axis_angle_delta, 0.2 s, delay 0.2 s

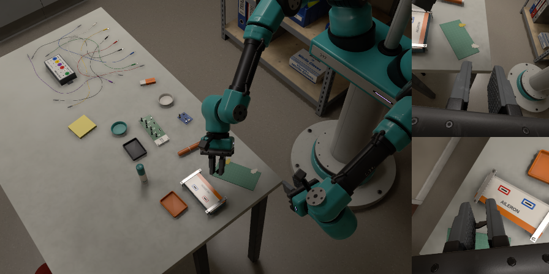R 847 4 125, 49 51 -71, 64 -76 -11, 17. L 741 208 182, -16 -87 -46, -99 17 2, 24. Camera 1270 551 1280, -34 -47 -82, -77 64 -5

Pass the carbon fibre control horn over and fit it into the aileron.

right position: 2.2 0.4 -1.3; rotation: -0.24 0.26 -0.93 14.2; gripper: 0.0
left position: 0.0 0.2 0.0; rotation: -0.05 0.34 -0.94 0.1
